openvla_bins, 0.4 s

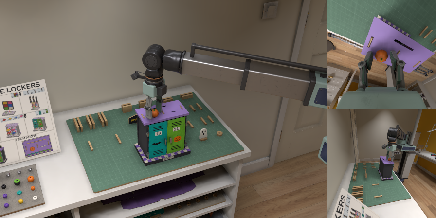R -36 10 1530, -1 83 56, 61 -44 66, 46. Base. Camera 1095, 1 -82 -57

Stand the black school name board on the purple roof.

128 107 114 128 128 128 123 128 128 128
